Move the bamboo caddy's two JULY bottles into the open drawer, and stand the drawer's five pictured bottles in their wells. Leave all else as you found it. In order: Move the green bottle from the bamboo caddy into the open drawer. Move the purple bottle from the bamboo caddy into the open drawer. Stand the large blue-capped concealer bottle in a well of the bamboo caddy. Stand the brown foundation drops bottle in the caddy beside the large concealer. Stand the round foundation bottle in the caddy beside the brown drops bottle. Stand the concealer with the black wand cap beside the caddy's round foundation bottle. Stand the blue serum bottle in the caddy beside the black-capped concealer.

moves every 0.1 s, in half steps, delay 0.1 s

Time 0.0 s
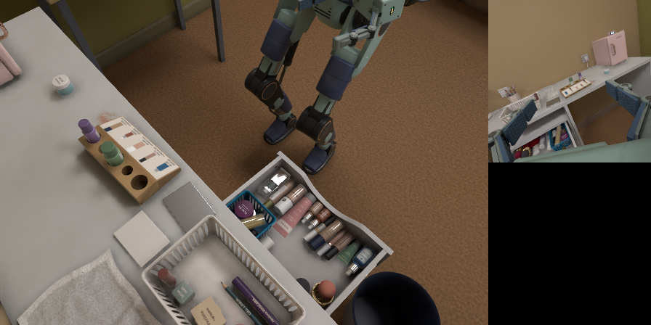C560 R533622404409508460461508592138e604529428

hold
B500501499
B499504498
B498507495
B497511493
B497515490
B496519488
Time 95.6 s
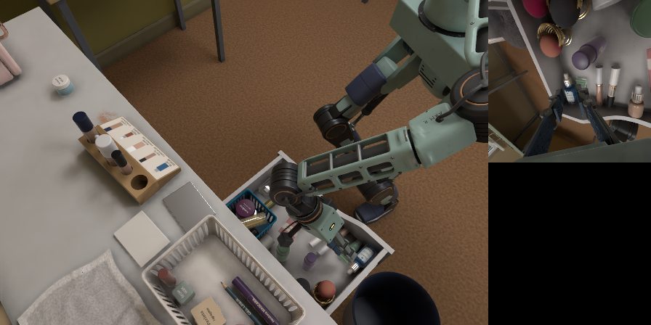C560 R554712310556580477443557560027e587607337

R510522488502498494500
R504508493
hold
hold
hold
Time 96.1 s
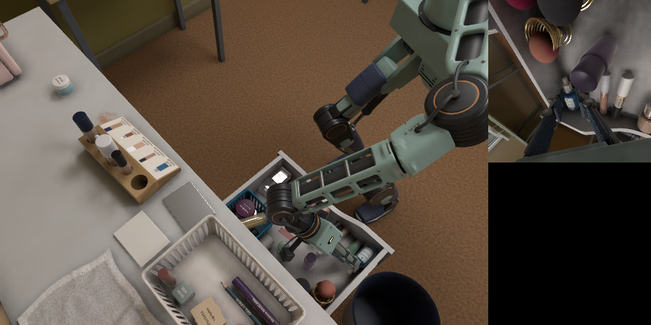C560 R557718307561577480445559560027e584613339

hold
hold
hold
R497498501
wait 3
R503502499500500500497
R504504498499502502500
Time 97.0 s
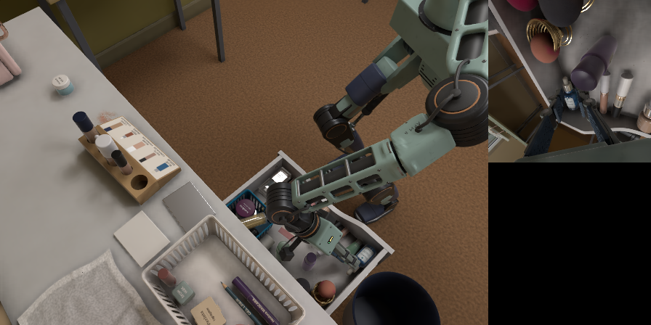C560 R557717307561577480445559559027e583613339

R503504495499504502500
R503504495
R503506495
R506508494
R505508496
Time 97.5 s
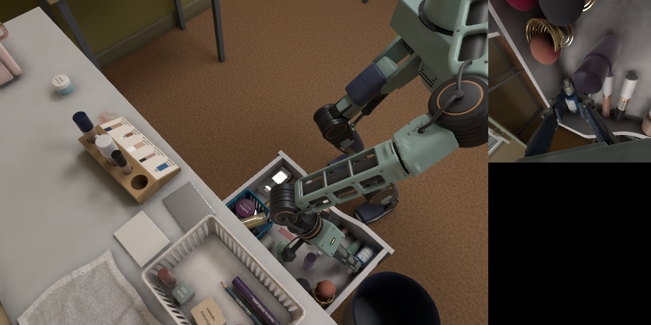C560 R558719306560577479446559560024e584613339

R503508495
R503506495
R503506495
R502506497
R501504498
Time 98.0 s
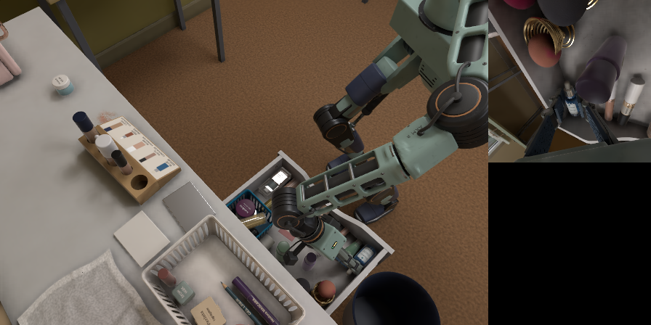C560 R559721305560577479446559560024e585614339

hold
hold
R500500500500500500490
hold
hold
hold
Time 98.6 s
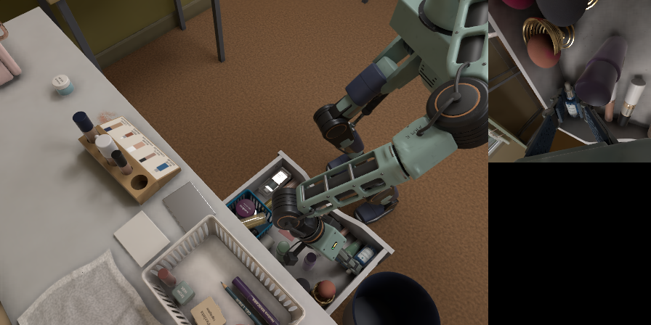C560 R559721305560577479446559560020e585615339

hold
R500500500500500500492
hold
hold
R494484501
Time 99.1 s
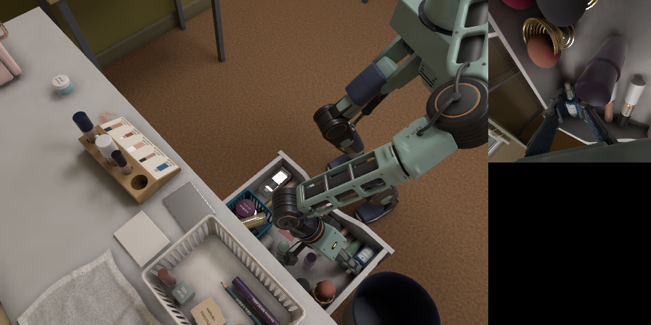C560 R559721305560577479446559560019e585615339

R488466504
R484450506498502506500
R482440510497504512500
R479422510491506521500e553430477
R475410512490508527500e566422479
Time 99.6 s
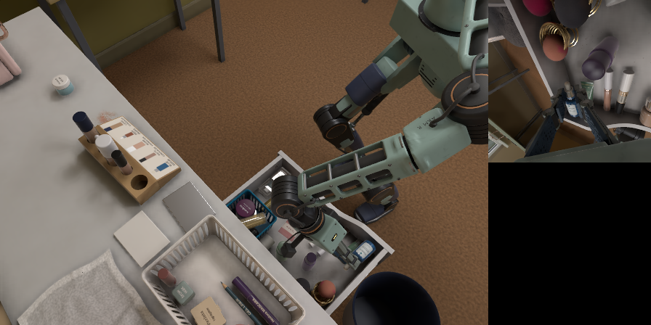C560 R555711306556580476444557560019e588606337

R470404514490510529500
R466406516490512529500
R457412522490512529500e553434499
R446418527490510529500e539452502
R436426532491510528500
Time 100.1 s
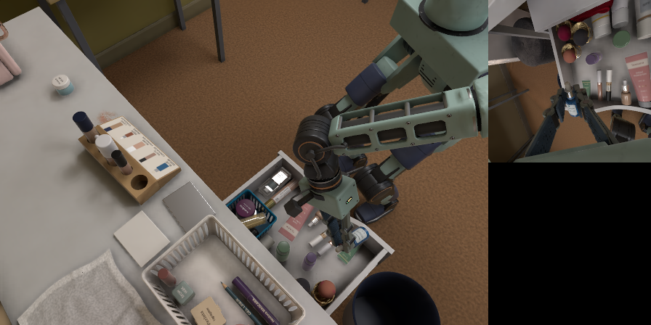C560 R546686311528588463436546561019e605585333

R428436537492510526500
R424444539492508526500
R423444541492508526500e490482505
R423444541491510525500e488486504
R423444541491510525500e485486505
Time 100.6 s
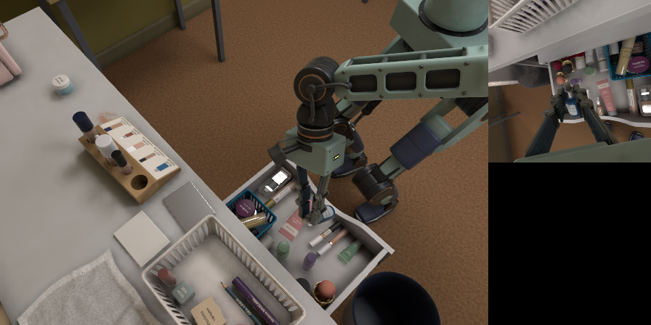C560 R527668321501589454431534564019e606576335

R423442541492510526500e482488505
R423444541492510526500
R423444541492510526500
R421446541491510525500
R418448537490510527500e467496507
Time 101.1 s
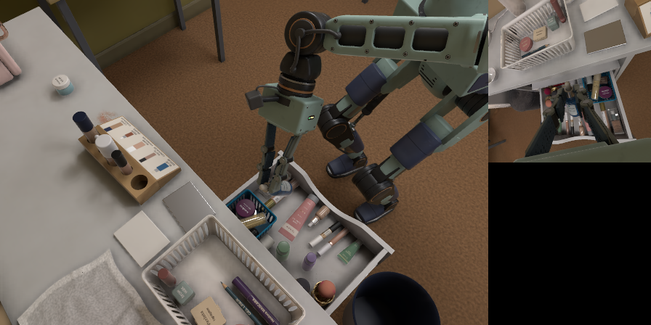C560 R506653332476582448430522568019e601572336

R415452535491510528500e465506506
R408460531492510526500e458514506
R404470523492510526500
R400480518492510526500
R399486513491510528500
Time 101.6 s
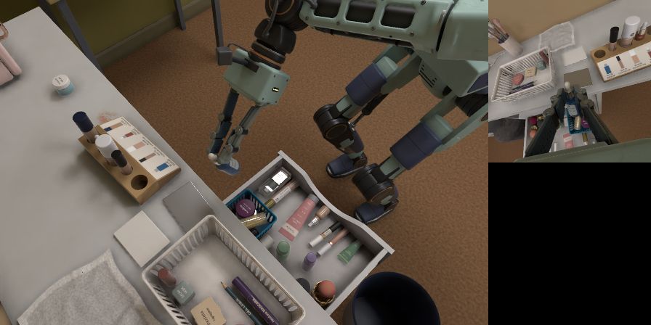C560 R481641340453569445432511572019e590573338

R397492507492510526500e451540509
R400498504494510524500e453544510
R408502498493510522500e456540512
R417506491494508517500e461538513
R432512480498504511500e469532511
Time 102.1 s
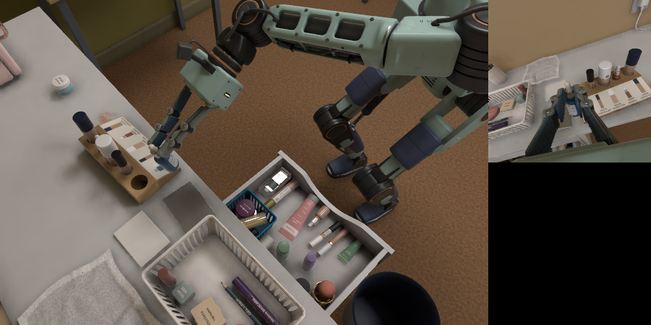C560 R454639342434552446437502578019e576583341

R448516471499502504500e471524512
R464514471e483514508
R476510477e490512505
R489506488
hold
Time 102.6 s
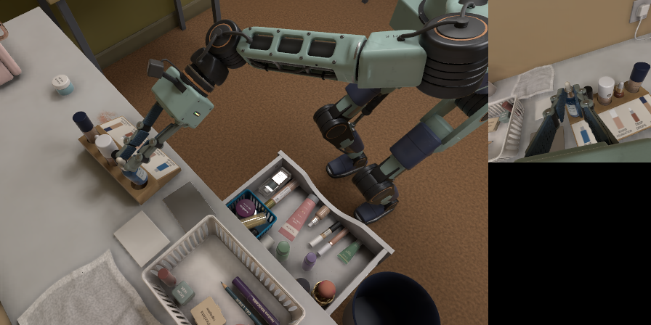C560 R440643337431548446439500579019e569588344

R501500498
hold
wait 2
R501500498502500501500
R501504498504500501500
R501508498506500502500
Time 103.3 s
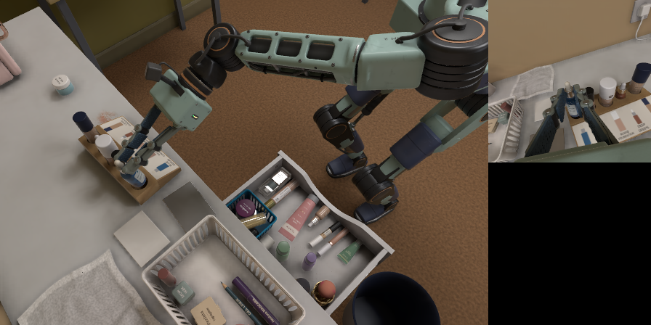C560 R440643336431549447439499579019e569589344

R498508496
R497506498499500502500
R499504502495500504500
R503504502493500507500
R505506503493500510500
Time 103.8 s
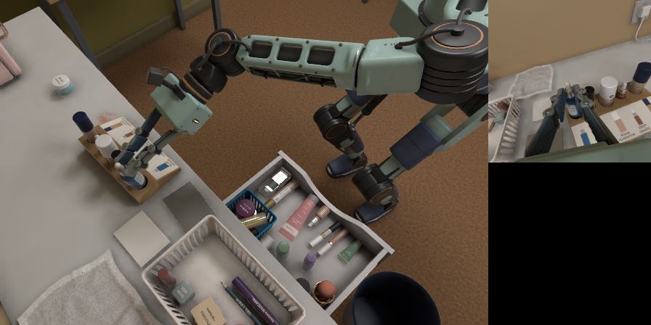C560 R439645336430547447439497579019e569591344

R507506504492500512500
R506506506491500511500
R507506504492500509500
R507506504495500508500
R507506504496498507500
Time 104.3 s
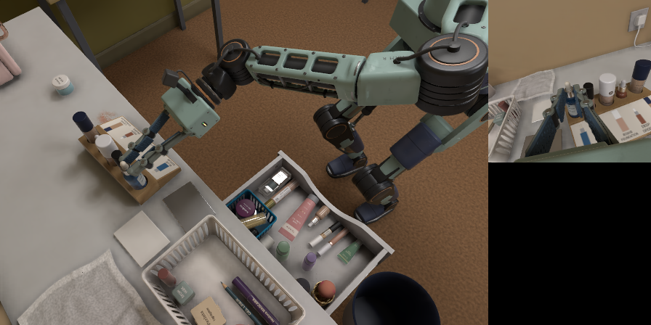C560 R441647337426536444439497579019e571596343

R505508503497498505500
R502508504497500505500
R502510501
R502512501
R500512500
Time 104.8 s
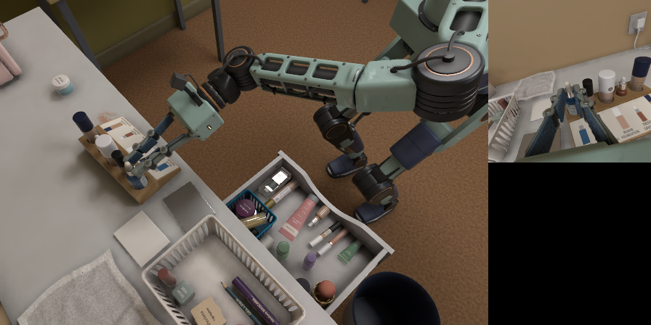C560 R442649338425532442439497579019e571600343

R500510500
R500510500
R500510500
R500512500
R500510500
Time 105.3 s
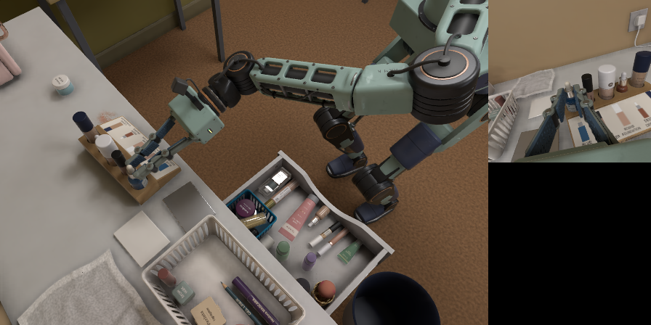C560 R442652338425532443439497579019e571602343

R500506500
hold
hold
R500500500500500500500
hold
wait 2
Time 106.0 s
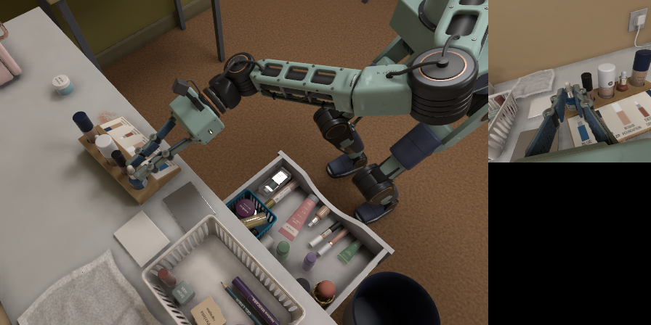C560 R442653338424531442439497579019e571603343

R500500500500500500518
hold
hold
hold
R503500502
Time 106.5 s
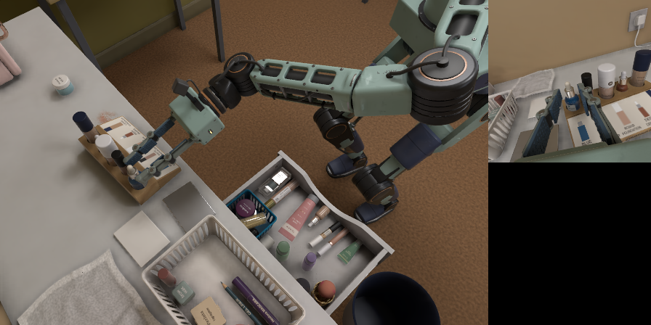C560 R442653338424531442439497579038e571603343

R513498509
R526494519501500498500
R540484531
R547474538504500493500
R552464541512500486500
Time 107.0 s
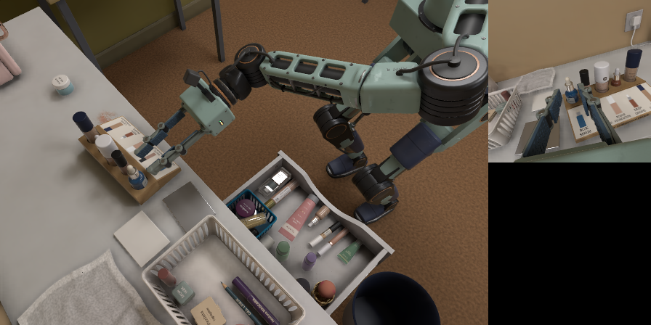C560 R449650343425533443439497579038e574601342

R552460541516500479500
R549462539517502478500
R540466533516502479500
R528474523513500484500
R517484514507500490500
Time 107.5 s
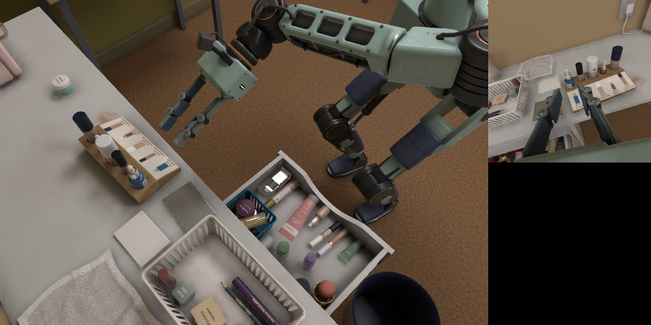C560 R462641353432552449439497579038e580587339

R507494507503500495500
hold
hold
hold
hold
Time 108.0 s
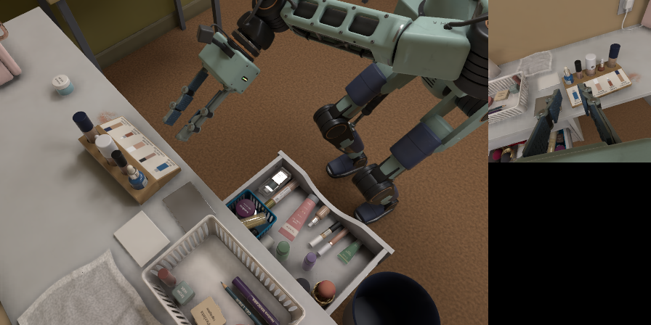C560 R463639354433556451439497579038e581584339

hold
hold
hold
hold
hold
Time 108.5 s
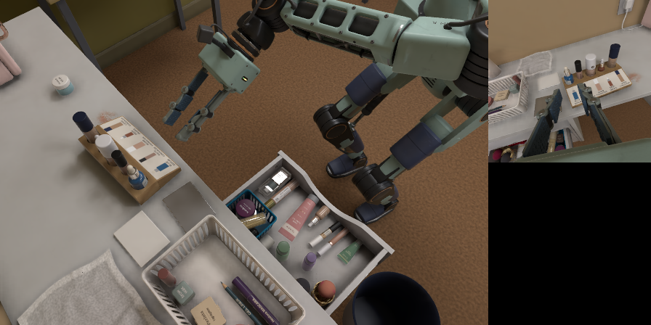C560 R463639354433556451439497579038e581584339

done
